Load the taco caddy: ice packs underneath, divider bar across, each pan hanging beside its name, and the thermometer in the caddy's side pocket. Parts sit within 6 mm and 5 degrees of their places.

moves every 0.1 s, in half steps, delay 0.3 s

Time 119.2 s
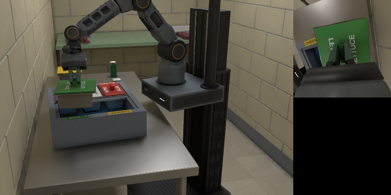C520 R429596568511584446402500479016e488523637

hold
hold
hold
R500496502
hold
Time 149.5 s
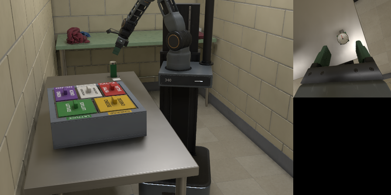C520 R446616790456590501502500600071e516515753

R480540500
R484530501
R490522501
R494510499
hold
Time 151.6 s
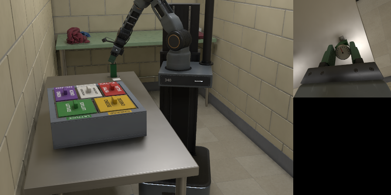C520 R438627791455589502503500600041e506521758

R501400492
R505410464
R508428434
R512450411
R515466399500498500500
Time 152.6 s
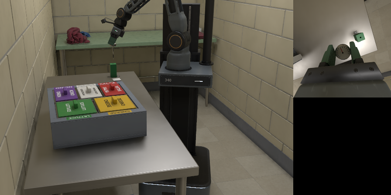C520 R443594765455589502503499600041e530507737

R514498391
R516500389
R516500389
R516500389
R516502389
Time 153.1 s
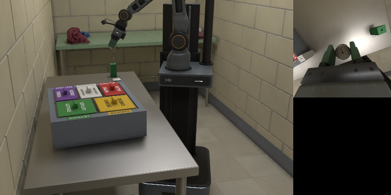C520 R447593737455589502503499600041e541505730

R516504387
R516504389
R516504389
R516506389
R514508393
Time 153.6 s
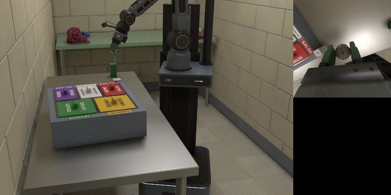C520 R452593708455589502503499600041e543505729

R513510399
R512512415
R510514431
R506516452
R505516470
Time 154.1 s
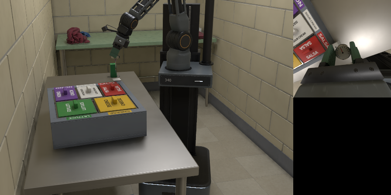C520 R456595681455589502503500600041e536506724

R501510488
R500504496
hold
hold
hold
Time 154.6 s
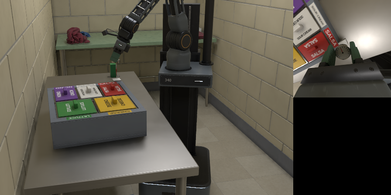C520 R457598672455590501503500600041e532507718

R500502500
R498506498
R498510498
R498512498
R500512500
R500510500
R500508500
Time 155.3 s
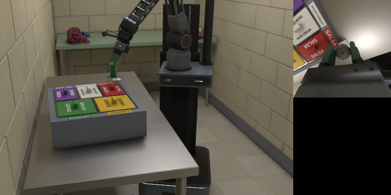C520 R457599672456590501503500600041e531507718

hold
hold
hold
R500512500
R500528500
R500546502
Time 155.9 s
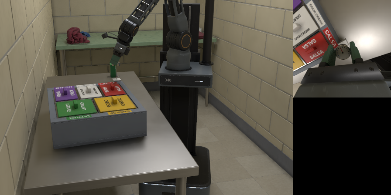C520 R457601672455590501503500600041e530508717

R500554502
R500554502
R500550500
R502542500
R502532500
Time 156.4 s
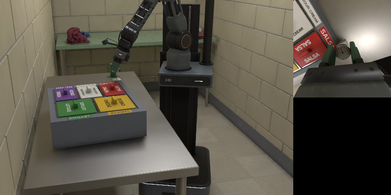C520 R457611672456590501503500600041e526509713

R500522500
R500516500
hold
hold
R500502500
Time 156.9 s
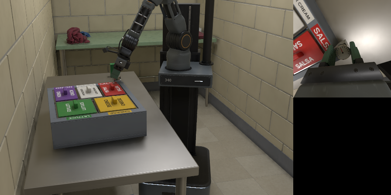C520 R456620672455589501503500600041e520512708

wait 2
R500502500500502500526
R500500500
R500498500
hold
R500496500
R500494500
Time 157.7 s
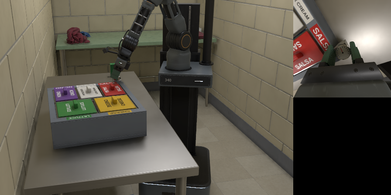C520 R456621672455589501504500600047e520513708

R500482500
R500468500
R506446501
R512428501
R520414500
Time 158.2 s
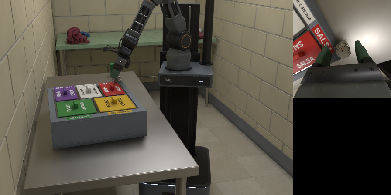C520 R457618672455589501504500600067e521512709

R524410498
R524420498
R520432500
R514448499
R510464499
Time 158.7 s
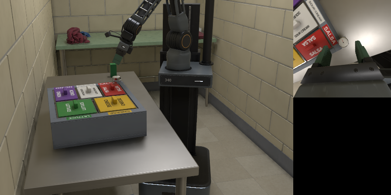C520 R462596672455589501504501600067e535506721

R506482499
hold
hold
hold
hold
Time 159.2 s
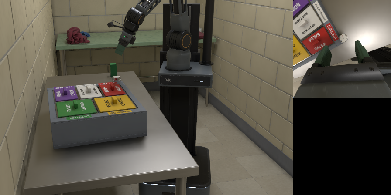C520 R465588672455590501504501600067e540505725

hold
hold
hold
hold
hold
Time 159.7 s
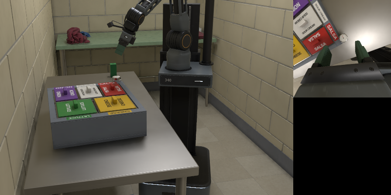C520 R464588672455590501504500600067e540505725

hold
hold
hold
hold
hold
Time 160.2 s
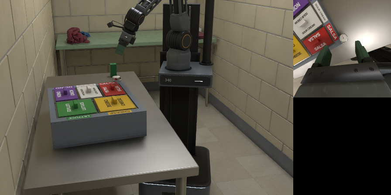C520 R464588672456590501504500600067e540505725

done
